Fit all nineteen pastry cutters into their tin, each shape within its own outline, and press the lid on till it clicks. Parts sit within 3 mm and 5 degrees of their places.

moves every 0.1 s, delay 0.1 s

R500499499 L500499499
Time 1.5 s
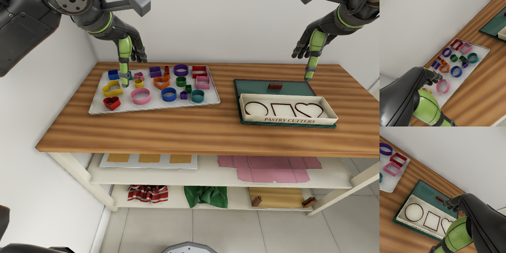C549 R572562356500600499515501599096t515488623i521606624m504606625r487607622l472604602e610552281 L463561350500600500484500401096t515512623i521394624m504394625r487393622l472396602e395548301 E510548

B503499498
B512496491
B523493483
B533490475
B542486469
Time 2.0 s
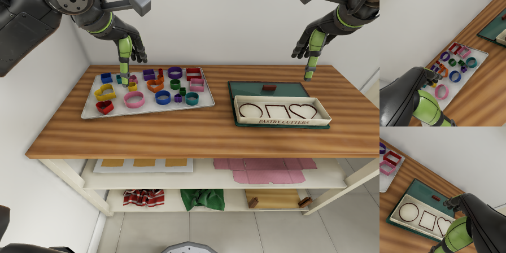C548 R573561357501600500515500599096t515488623i521606624m504606625r487607622l472604602e609552282 L463561351500600500484500401096t515512623i521394624m504394625r487393622l472396602e394548300 E510548

B548484464
B551483462
B551483461
B548483463
B544485466
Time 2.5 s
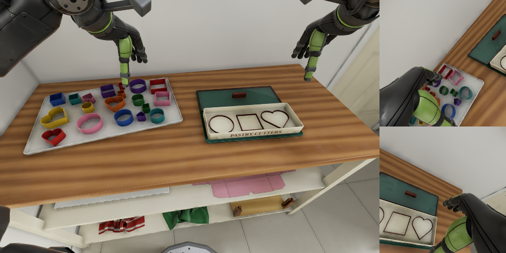C549 R572562356500600499516501599096t515488623i521606624m504606625r487607622l472604602e608552279 L463562350500600499484499401096t515512623i521394624m504394625r487393622l472396602e393548296 E510548

B537488471
B528491478
B518494486
B508498495
hold
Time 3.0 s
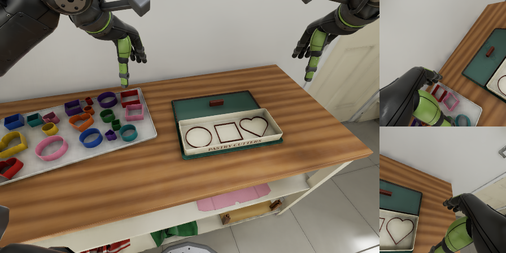C549 R572562355500600499515501599096t515488623i521606624m504606625r487607622l472604602e609552279 L462562349499600500484499401096t515512623i521394624m504394625r487393622l472396602e393548299 E510548

hold
hold
hold
hold
hold
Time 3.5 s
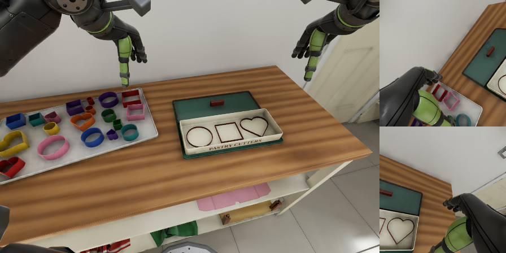C549 R572562356500600499515501599096t515488623i521606624m504606625r487607622l472604602e610552281 L463562351500600500484500401096t515512623i521394624m504394625r487393622l472396602e395548301 E510548

hold
hold
hold
hold
Lr500502500
Li501500500m501500500r500520501l501508504
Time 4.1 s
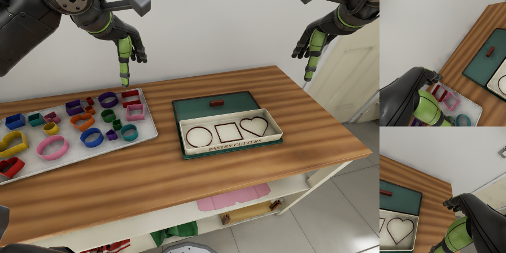C549 R572562356500600499516501599096t515488623i521606624m504606625r487607622l472604602e610552281 L463561350500600500484500401096t515512623i521394624m504394625r487393622l472396602e395548301 E510548

Li502500500r501551487l503537506
Li502500500m502500500r502561457l507561486
Lr502540448l506552460
Lr502513464l504525456
Lr501501488l500503475
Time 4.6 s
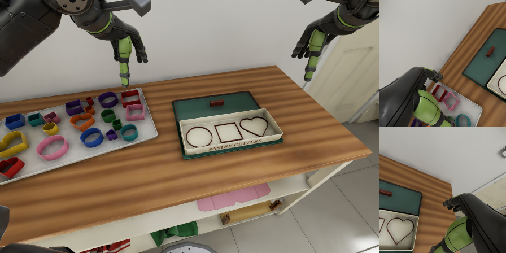C549 R572562356500600499515501599096t515488623i521606624m504606625r487607622l472604602e610552281 L463561350500600500484500401096t515512623i523394624m506394625r490460575l479461578e395548301 E510548

Lr500500498l500500492
R501499498 L500500499t500495501i500507501m500506500r500500496l500499495
R504499494500501500500 L498503499500499500500t500488501i500515501m500512500
R509499488501502500500 L495507500500498500500t500487501i501514501m500512500
R518499477501504500500 L490514502500496500500t500487500i501511500m500512500
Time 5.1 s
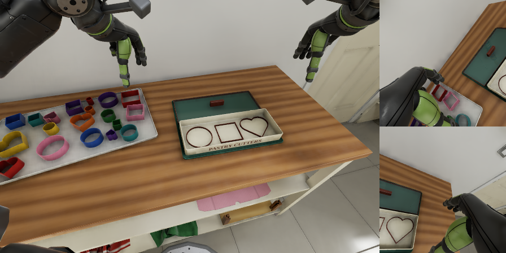C549 R573562355500600499516500599096t515488623i521606624m504606625r487607622l472604602e611552280 L462563350500600500485500401084t515503624i523406626m506403625r490460566l478461560e395549301 E510548

R526499467500507501500 L485521503500494500500t500488500i500511500m500512500
R532499459500508501500 L481530503500493500500t500487500i500511500m500512500
R536499454500509500500 L479538504501492500500t500488500i500511500m500512500
R537499452500509500500 L478544504501491500500t500491500i500505500m500506500
R537500453499509500500 L478546504500491500500t500497500i500504500m500505500
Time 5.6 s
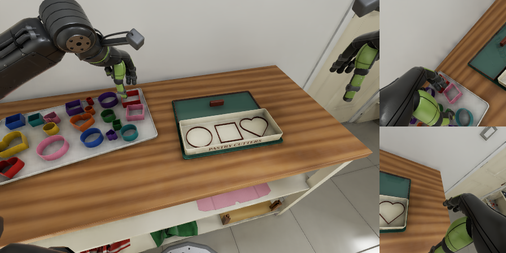C549 R590562335500600501530499595096t515488623i521606624m504606625r487607622l472604602e623554264 L452579353500600500498500400047t515484624i524423626m506421625r490460566l478461560e388555295 E510548

R537499453499510500500 L478547505500491500500t500498500m500504500
R537499453499510500500 L478545505500491500500t500498500i500503500m500502500
R537499452499509500500 L478540505500491500500t500491499i499506499m500505499r500499498l501500498e492507488
R537499452500509500500 L478533505500491500500t500499500i500500499m500501500r500499500l501500500
R537500453500509500500 L478526505501492500500i500498500r500500501
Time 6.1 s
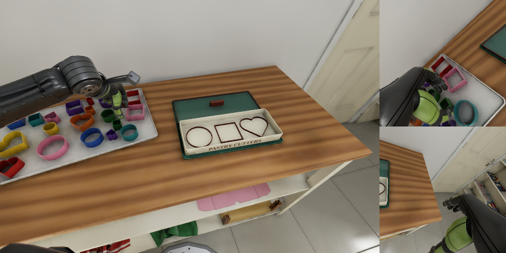C549 R611562309500600500547500588096t515488623i521606624m504606625r487607622l472604602e633554235 L440604357500600499515499401034t515477624i523429625m506427625r490460565l479461559e382563287 E510548

R536502454499509500500 L477520505501492500500l500500501
R533502458499508499500 L480513505500492500500m500499500
R528502464500507499500 L483508504500493500500
R520502475500505500500 L488504503500495500500
R512502485500503500500 L492502502500497500500
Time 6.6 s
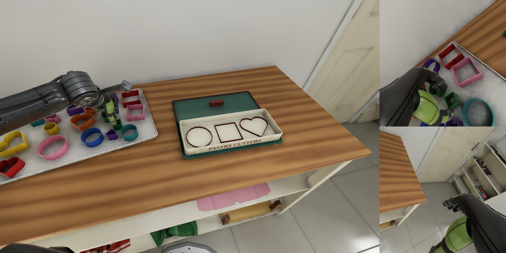C548 R629563288500600500560499580096t515488623i521606624m504606625r487607622l472604602e631549202 L430613359500600500529500404039t515480624i524426625m506426625r490460566l479461560e380564283 E510548

R505501493500502500500
R501499498
hold
hold
hold
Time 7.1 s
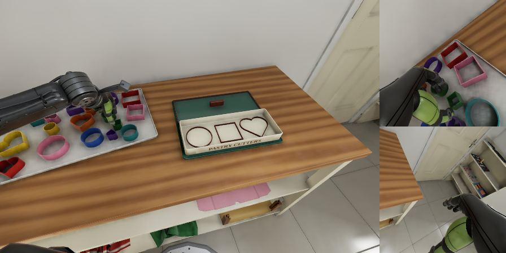C548 R631564285500600500562500579096t515488623i521606624m504606625r487607622l472604602e629547196 L428613360500600500531500405039t515480624i524426625m506426625r490460566l479461560e379564283 E510548

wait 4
L501502501500498500500
L501505501500497500500
L501510501500497500500
L501514501
L500515500500499500500
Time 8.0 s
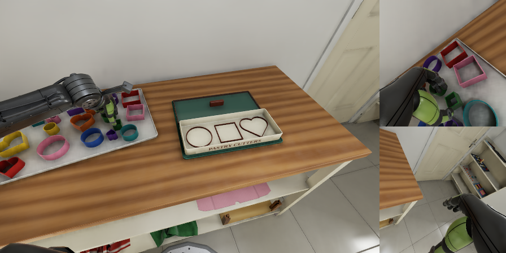C548 R631564285500600500562500579096t515488623i521606624m504606625r487607622l472604602e629547197 L429616360500600500534500406039t515480624i524426625m506426625r490460566l479461560e380566284 E510548

L500513500
L500509500
L500506500t500495500i500506500m500506500
Li500511500m500510500
Lt500495500i500505500m500505500
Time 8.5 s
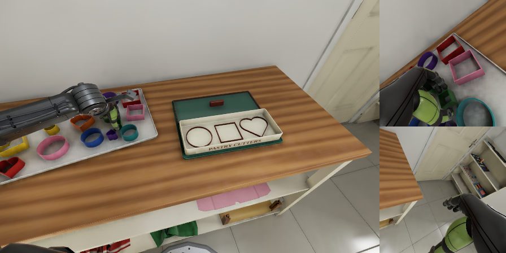C548 R631564285500600500562500579096t515488623i521606624m504606625r487607622l472604602e629547197 L429622360500600500535500406034t515478624i524429626m506429625r490460566l479461560e381568284 E510548

Lt500496500i500505500m500505500
L499499499t500496499i500501499m500501499r500500499
Lt500492498i499504499m500504499r500500498l500500498
Lt501487497i499506498m500505498r500500497
Lr500500497l501500497
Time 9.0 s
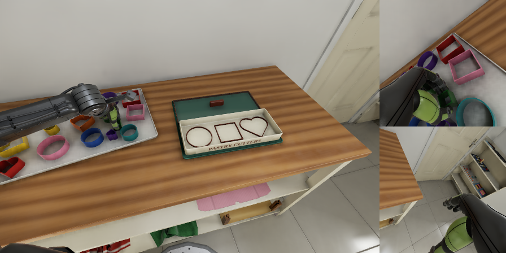C548 R631564285500600500562500579096t515488623i521606624m504606625r487607622l472604602e629547197 L429622360500600500535500406027t515475624i524434625m506433625r490460565l479461559e381568284 E510548

L500498500t501487497i499507498m500507497r500500497
L500493500r500500497l501499498
L500486500m500506498r500500497l500500498
L499475500
L500467500r500500497l500500498
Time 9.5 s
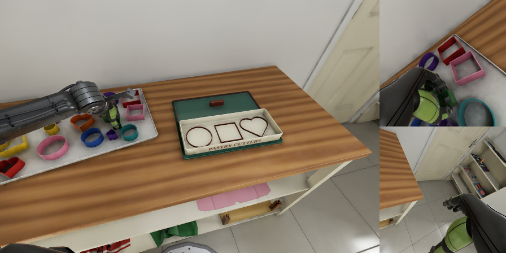C548 R631564285500600500562500579096t515488623i521606624m504606625r487607622l472604602e629547197 L429619360500600500535500406026t515475624i523434625m506434625r490460561l479460555e381567284 E510548

L503469500500501500500
L507476500500504500500r500499498l500499498
L518487499500509500500e504494507
L529495498500514500500
L541499497500519500500r499499499l500499499
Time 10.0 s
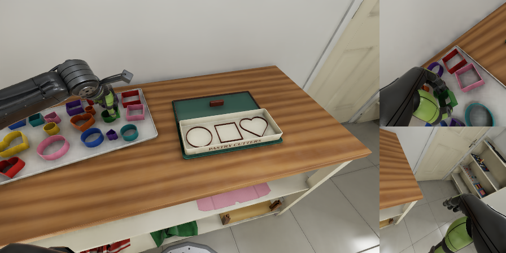C548 R631564285500600500562500579096t515488623i521606624m504606625r487607622l472604602e629548197 L433606360500600500528500404026t515475624i523434625m507434625r491459558l479460552e381563286 E510548

L549500496500523500500
L553500495500525500500
L554499495500526500500r500499499l500499499
L554499496500526499500
L554499496500525499500e524502522
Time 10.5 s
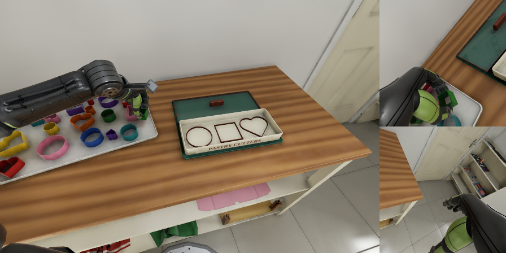C548 R631564285500600500562500579096t515488623i521606624m504606625r487607622l472604602e629548197 L460605358499600500485500401026t515475624i523434625m507434625r490458557l478458551e389566296 E510548

L554499496500525499500
L553500496500526500500
L553500496500526500500
L553499496500525499500
L553499495500525499500
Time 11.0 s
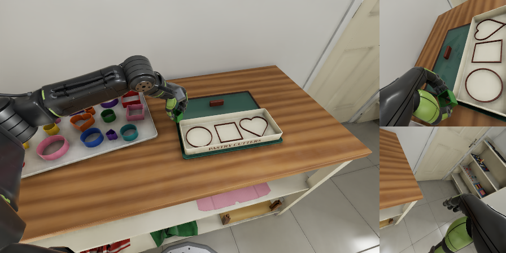C548 R631564285500600500562500579096t515488623i521606624m504606625r487607622l472604602e629548197 L490606357499600500439499420026t515475624i523434625m507434625r490458556l478458551e405568308 E510548

L553499495501526499500e539501517
L553499496501526499500e543499516
L551499496500525499500e545500513
L545499496500522499500e542501509
L537500496501518499500
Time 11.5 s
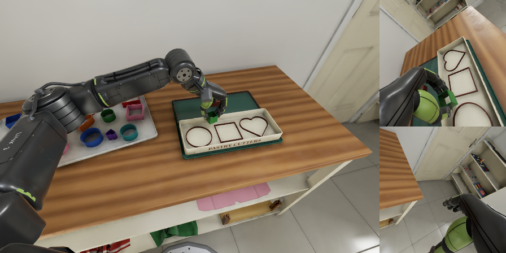C548 R631564285500600500562500579096t515488623i521606624m504606625r487607622l472604602e629548197 L520606355500600499409499459026t515475624i523434625m507434625r490458556l478458551e428568318 E510548

R498498499 L525503497501513500500
L513506498501507500500
L505509499
L500511500500501499500
L498509499
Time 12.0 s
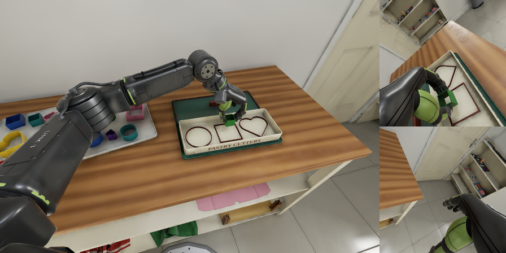C548 R631564285500600500562500579096t515488623i521606624m504606625r487607622l472604602e628548197 L533609354500600500402500478026t515475624i523434625m507434625r490458556l478458551e441570319 E510548

L499505499
hold
hold
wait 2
L498499500
L497499499
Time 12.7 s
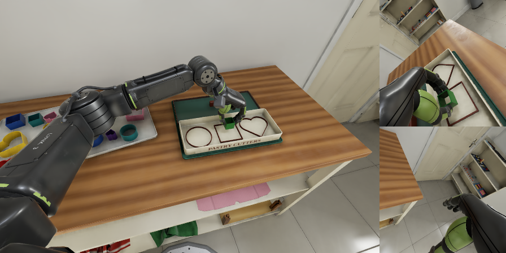C548 R631564285500600500562500579096t515488623i521606624m504606625r487607622l472604602e629548197 L533612354500600500402500479026t515475624i523434625m507434625r490458556l478458551e441572319 E510548

hold
hold
hold
L500499500500500501500
L502501500
L503502500
